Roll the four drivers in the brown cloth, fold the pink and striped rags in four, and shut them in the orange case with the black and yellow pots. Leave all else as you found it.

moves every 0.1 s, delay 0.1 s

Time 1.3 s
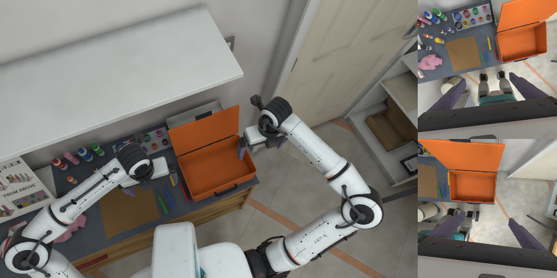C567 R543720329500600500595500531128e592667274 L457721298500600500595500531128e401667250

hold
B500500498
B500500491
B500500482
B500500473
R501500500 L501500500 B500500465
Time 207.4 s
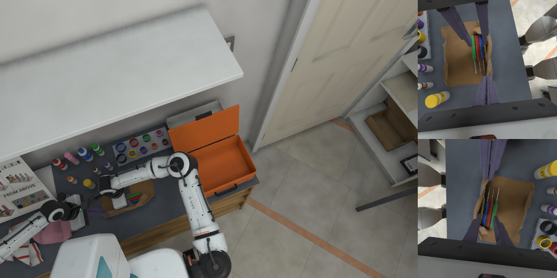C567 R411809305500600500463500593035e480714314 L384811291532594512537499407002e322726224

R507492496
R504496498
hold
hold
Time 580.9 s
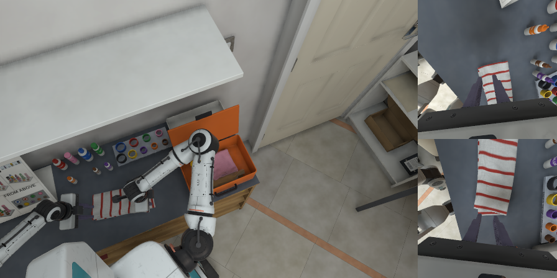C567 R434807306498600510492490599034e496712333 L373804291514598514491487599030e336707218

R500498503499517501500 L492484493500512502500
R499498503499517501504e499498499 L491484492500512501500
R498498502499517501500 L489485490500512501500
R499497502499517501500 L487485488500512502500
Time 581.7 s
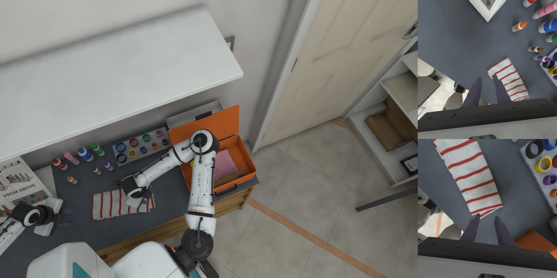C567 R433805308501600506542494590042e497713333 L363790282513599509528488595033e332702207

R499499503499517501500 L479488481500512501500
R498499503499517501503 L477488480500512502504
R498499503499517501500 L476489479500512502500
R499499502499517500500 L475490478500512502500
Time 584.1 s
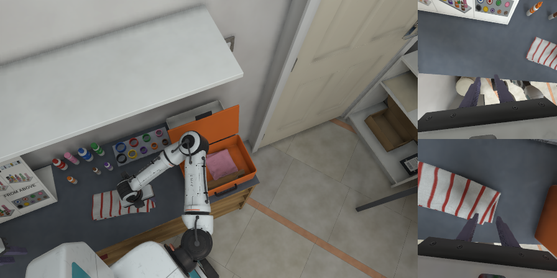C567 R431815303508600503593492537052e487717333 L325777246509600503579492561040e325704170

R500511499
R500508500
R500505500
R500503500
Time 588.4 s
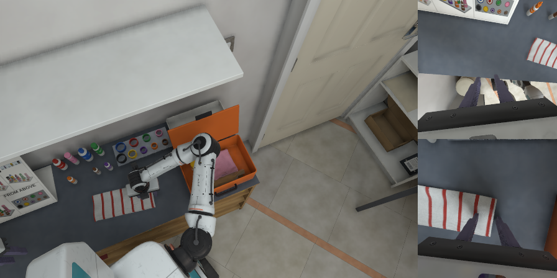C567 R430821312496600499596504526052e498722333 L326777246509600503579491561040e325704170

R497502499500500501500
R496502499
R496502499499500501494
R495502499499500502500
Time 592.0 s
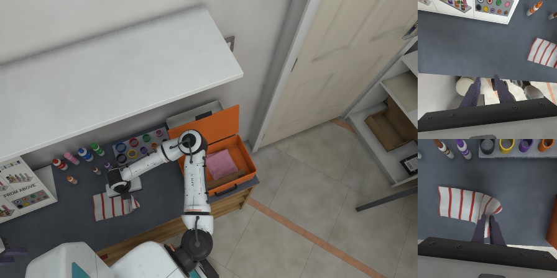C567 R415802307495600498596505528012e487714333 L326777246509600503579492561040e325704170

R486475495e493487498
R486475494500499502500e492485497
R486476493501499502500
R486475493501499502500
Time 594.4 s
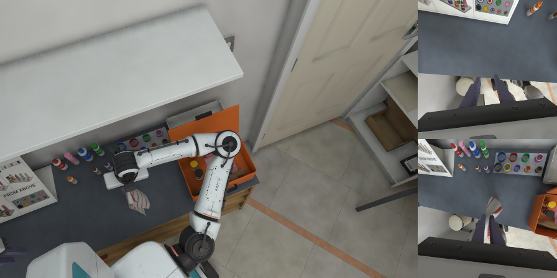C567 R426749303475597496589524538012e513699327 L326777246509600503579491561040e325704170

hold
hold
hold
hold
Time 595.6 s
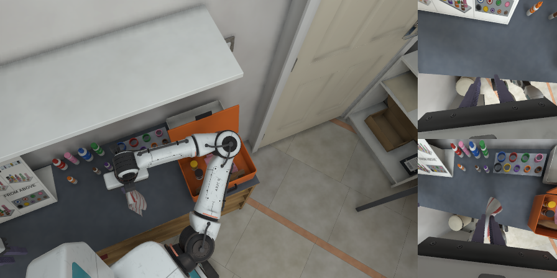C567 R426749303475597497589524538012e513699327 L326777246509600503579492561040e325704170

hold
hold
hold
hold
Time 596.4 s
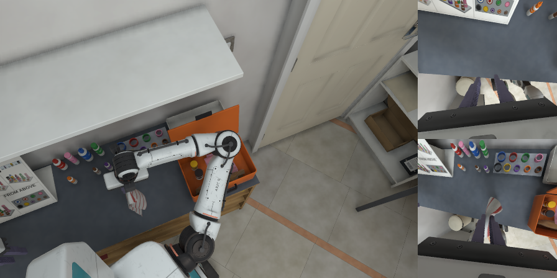C567 R426749303475597497589524538012e513699327 L326777246509600503579491561040e325704170

hold
R505495502500500501500
R511490503499500503500
R517485505499499505500
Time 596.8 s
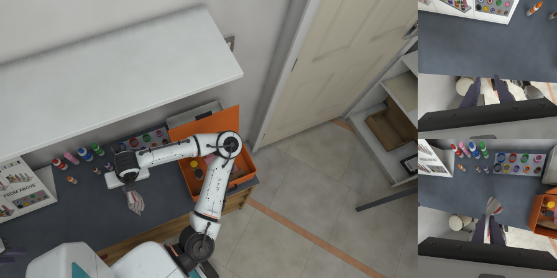C567 R427748303474596497589525538012e514700327 L325777246509600503579491561040e325704170

R521482506498499505500
R523481507498500505500
R523483508498500505500
R524485508498499506500
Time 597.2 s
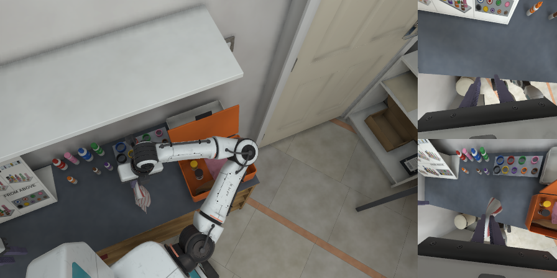C567 R436740306466594494586534538012e527704323 L326777246509600503579491561040e325704170

R524487508499499506500
R525488509499499505500
R525490509498499505500
R526490509498499505500
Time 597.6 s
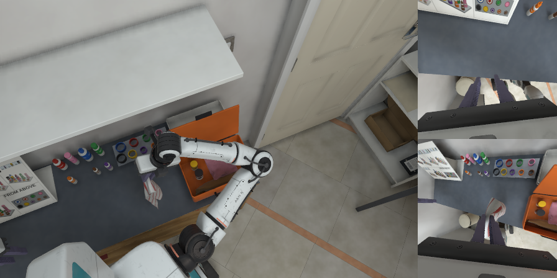C567 R447734310458590491582542538012e539711317 L326777246509600503579491561040e325704170

R527491510499499505500
R527493510499499505500
R527495511498499505500
R527496511499499504500
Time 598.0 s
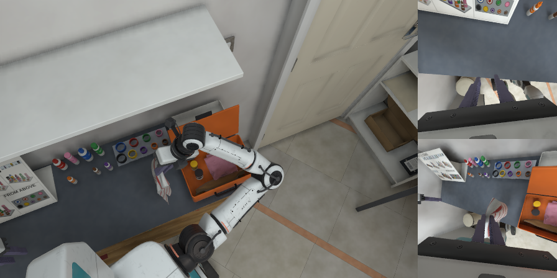C567 R459731314450586488578550538010e548719309 L326777246509600503579491561040e325704170

R528498511500500503504
R528500511500500502500e509514487
R528501512e507513490 Le501496501
R528501513500500501500
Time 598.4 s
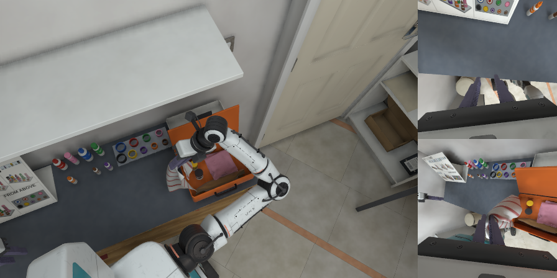C567 R471730320446583487575554538009e554725302 L326777246509600503579491561040e325704170

R528500512501500502500
R528501512
R527501513500500501500
R527502513500500501500
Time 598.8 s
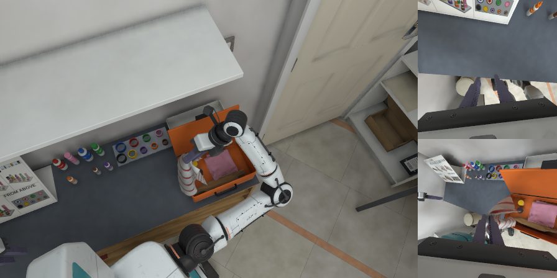C567 R483730325444582488573556539009e557729297 L326777246509600503579491561040e326703170

R526502513501500501500
R526503514
R525505516502500500500e505497491
R525507517e507493488
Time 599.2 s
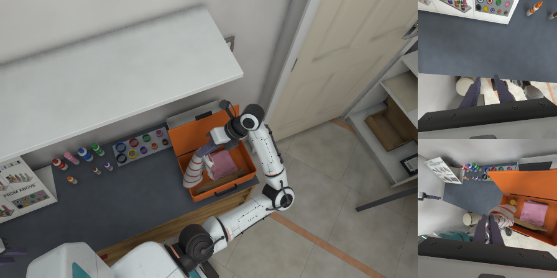C567 R495732332443581488572557540009e559731294 L326777246509600503579491561040e326703170

R525509517502500500500e507492488
R524510518502500500500e506490490
R523510518502500500500e505490491
R523510518502501500500e504490493
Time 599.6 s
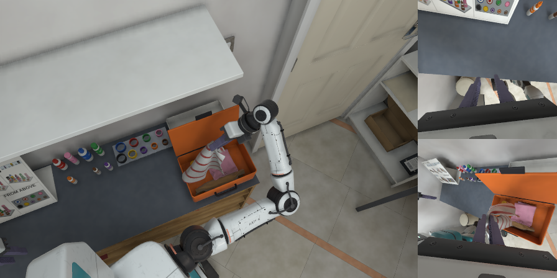C567 R505736339442581490572556541009e561727290 L326777246509600503579491561040e326703170

R524511518502501499500e504488493
R524511518502501498500e503486496
R524511518502501497500e501485498 Le500499500
R524512518502501496500e500484498
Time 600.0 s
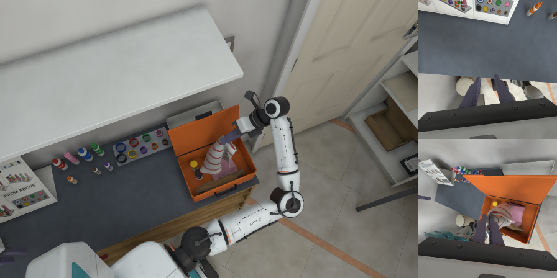C567 R515740347443582493573554542009e563722287 L326777246509600503579491561040e326703170

R524514517502501496500e499487501
R523515517502501496500e498489503
R521517515501501496504e498493504
R518520513500501494500
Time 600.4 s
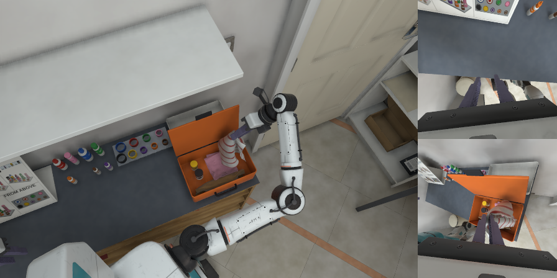C567 R526747355448585495576549542009e562716288 L326777246509600503579491561040e326703170

R515523512500501493500
R511521508499501494500
R507515505499501496500
R503508502
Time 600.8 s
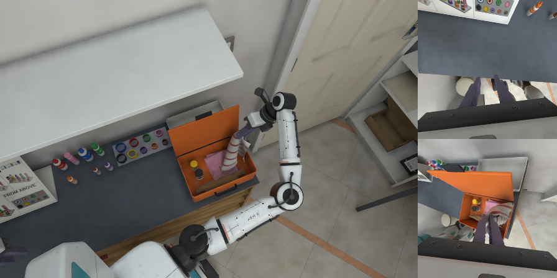C567 R531755359455589495580543541009e561715290 L326777246509600503579492561040e325702170

R501503501500500499500
R500500500
hold
hold
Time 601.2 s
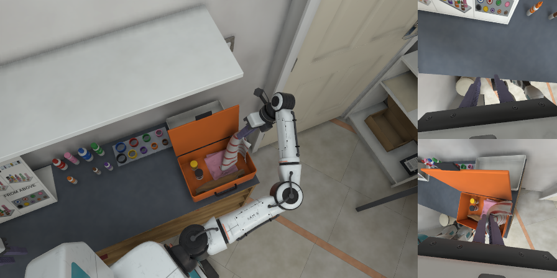C567 R532757360456590495581542541009e561715291 L326777246509600503579491561040e325702170

hold
hold
hold
hold
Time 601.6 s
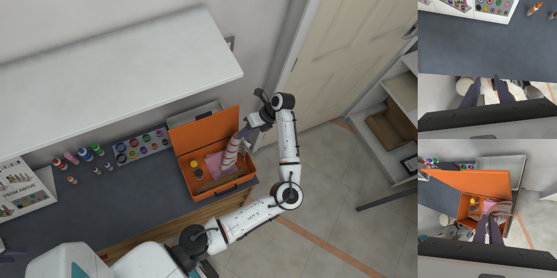C567 R532757360456590495581542541009e561715291 L326777246509600503579491561040e325702170

hold
hold
hold
hold
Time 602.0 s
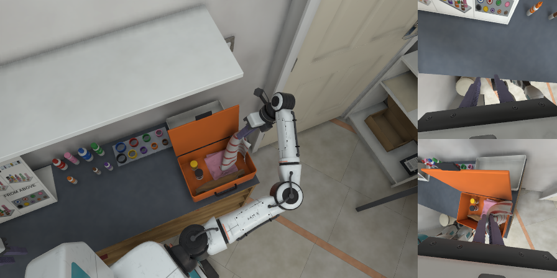C567 R532757360456590495581542541009e561715291 L326777246509600503579491561040e325702170

hold
hold
hold
hold
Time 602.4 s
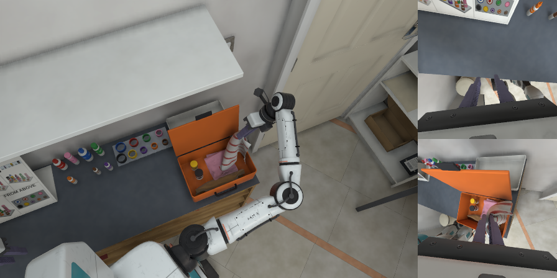C567 R532757360456590495581542541009e561715291 L326777246509600503579491561040e325702170

R500492497501500502500
R500484494501500504500
R500475490502499505500
R498470488502499506500e503493491
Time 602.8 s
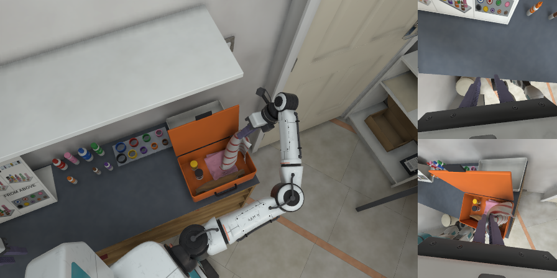C567 R532752358453588496579544542009e561715290 L326777246509600503579491561040e325702170

R496468488502499507500e503485488
R495468488500499507500e501482490
R493467487499499506500e499479494
R490467486497499504500e497480496
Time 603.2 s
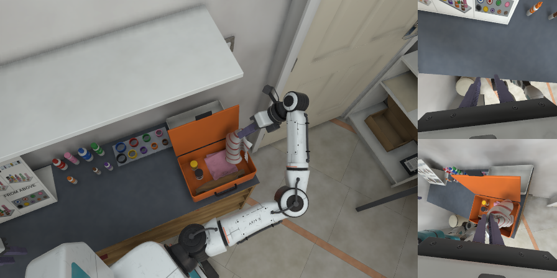C567 R530738353445584497574551543009e563710285 L326777246509600503579492561040e326702170

R487469485496499504500e497485498
R485472485496498505500
R482478486
R480483487498499502500
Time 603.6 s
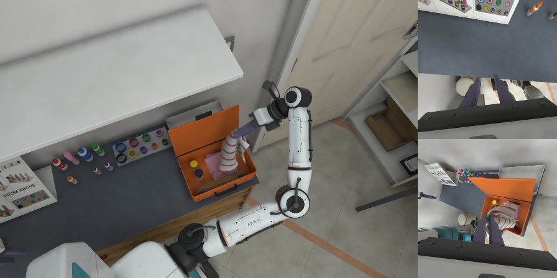C567 R525725346441580491571557542009e562703284 L326777246509600503579492561040e326703170

R477485487498500501500
R474487486
R471489486499500500500
R468490485499500500500
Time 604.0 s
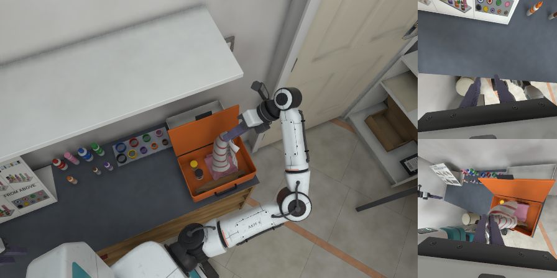C567 R514719340441580490570558541009e562702282 L326777246509600503579492561040e326703170

R467491485
R468493486499500500500
R469496486
R469499486499500499500
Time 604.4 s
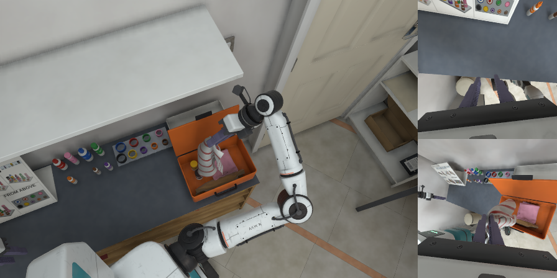C567 R500716333442580489571557541009e562700281 L326777246509600503579492561040e326703170

R470500486499500498500
R470501487500500498500
R470502487500501498500
R470502487500501498500
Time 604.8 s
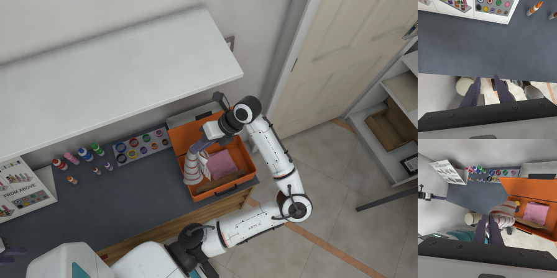C567 R487716327444582489573555540009e561699281 L326777246509600503579492561040e326703170

R469502487500500498500
R469502487500500498500
R470503487500500498500
R470503486500500498500
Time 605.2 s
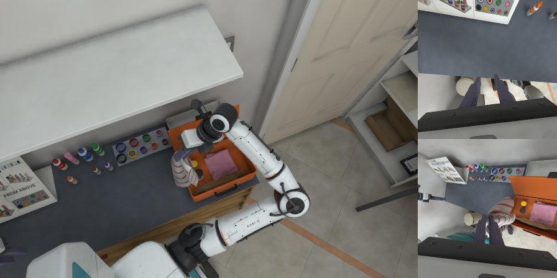C567 R474717321448585489576551540009e559695284 L326777246509600503579492561040e326703170

R470503486500500497500
R470503487500501497500
R470504488500502497500
R471504488500504497500
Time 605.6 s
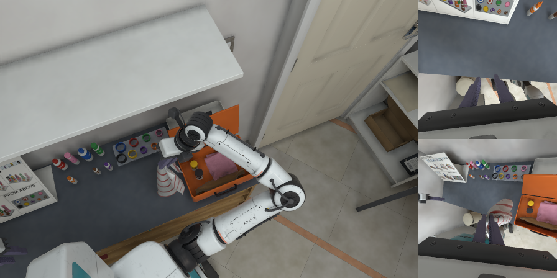C567 R461719315453588490579547539009e554688287 L326777246509600503579492561040e326703170

R472505488500507496500
R472506488500510495500e480473500
R472508488499511494500e478477507
R473510489499511494500e476479509
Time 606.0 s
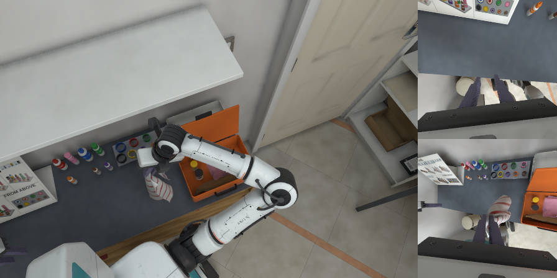C567 R448721309459591495587540530008e546676287 L326777246509600503579492561040e326703170

R473511489500511494497e473480509
R474512489500511494500e470480509
R474513488500511494500e467481509
R474514489500511494504e464482510
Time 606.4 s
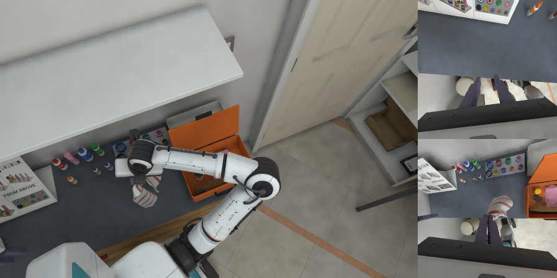C567 R437727304469595501594531514003e534666290 L326777246509600503579492561040e326703170

R474516489500511494504e461484510
R474516488500511494500e459486510
R474517488499511494500e457492513
R476517488499510494500e457503525
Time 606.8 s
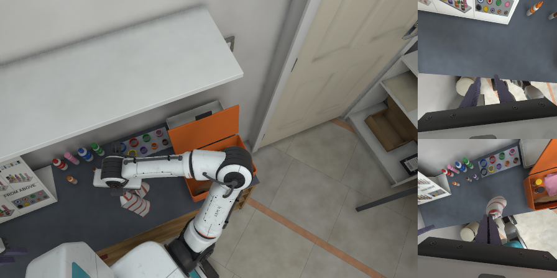C567 R425734298479598505598521499003e516659294 L326777246509600503579492561040e326702170

R481514491500508495500e466513531
R487509494500506497500e476516527
R493504497e488511516
Re497504506
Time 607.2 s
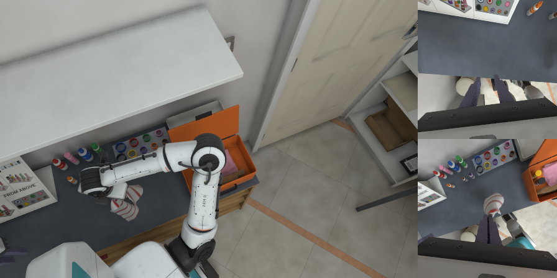C567 R418739294487599507598514488003e501662305 L326777246509600503579492561040e326703170

hold
hold
hold
hold
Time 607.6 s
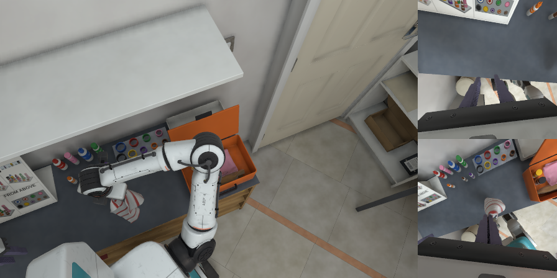C567 R418739294486599507598514488003e500663306 L326777246509600503579491561040e326703170

R500500500500501500500
hold
hold
hold
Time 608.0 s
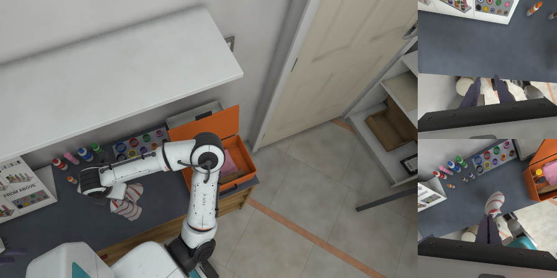C567 R418739294486599507598514487003e500663306 L326777246509600503579491561040e326703170

hold
hold
hold
hold
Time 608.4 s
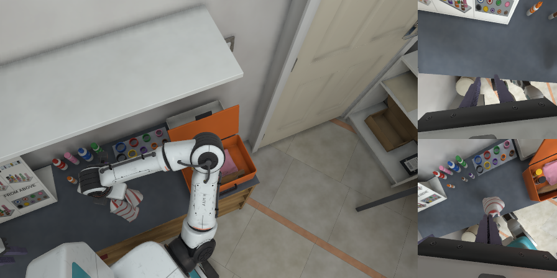C567 R418739294486599507598514487003e500663306 L326777246509600503579491561040e326703170

hold
hold
hold
hold
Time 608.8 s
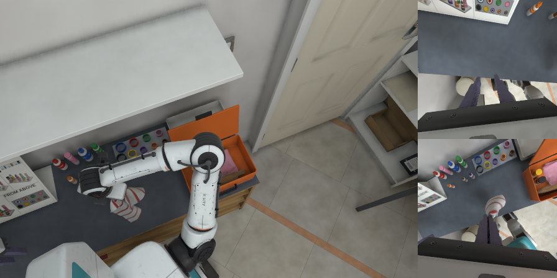C567 R418739294486599507598514487003e500663306 L326777246509600503579491561040e326703170

hold
hold
hold
hold
